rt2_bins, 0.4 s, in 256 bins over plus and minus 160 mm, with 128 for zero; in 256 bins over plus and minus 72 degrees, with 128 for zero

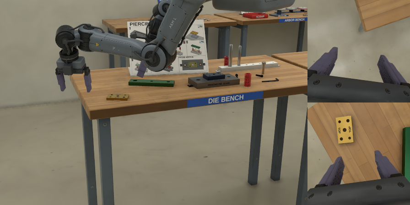R 532 -29 110, 29 24 -93, 63 -78 -1, 72. L 558 318 116, 11 -22 -97, -88 -48 1, 94. Base. Camera -628 1274 566, 61 -73 -32, -77 -64 -1

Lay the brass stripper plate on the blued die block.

0 155 187 110 127 128 121 60 128 128 128 128 128 128 0 128 128 128
